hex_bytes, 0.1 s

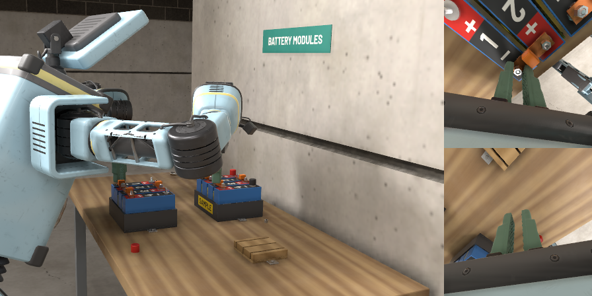R -5 298 1262, 0 100 0, -10 0 -100, 13. L -310 374 1546, 0 100 0, -58 0 -82, 14. Base. Camera 495, 0 17 98, 100 -3 0

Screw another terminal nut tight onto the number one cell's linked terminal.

800800800800800800E227FF8007C0800800800DF3800800800
